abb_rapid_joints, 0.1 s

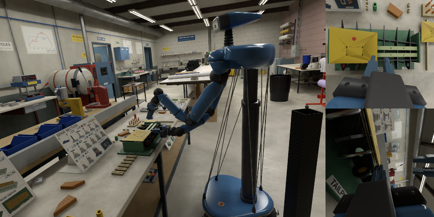R joints -50 23 55 -101 -48 16, 611 166 877, 100 6 1, -1 0 100, 2. L joints -7 27 108 -1 -107 2, 631 153 989, 47 -4 -88, -8 -100 0, 26. Torso joints 631. Base. Camera -33 1493 1434, 36 -90 -25, -93 -35 -9
T_ROB_R: MoveAbsJ [-50.0,23.0,55.5,-101.4,-47.7,15.9], vmax, fine, tool0;
T_ROB_R: g_MoveTo 1.6;
T_ROB_L: MoveAbsJ [-6.8,27.3,107.6,-1.0,-106.9,1.8], vmax, fine, tool0;
T_ROB_L: g_MoveTo 26.1;
Set_torso [630.5];
Set_base [0.0,0.0,0.0];

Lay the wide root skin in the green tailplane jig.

T_ROB_R: MoveAbsJ [-50.0,23.4,53.5,-103.0,-48.1,18.3], vmax, fine, tool0;
T_ROB_R: g_MoveTo 0.1;
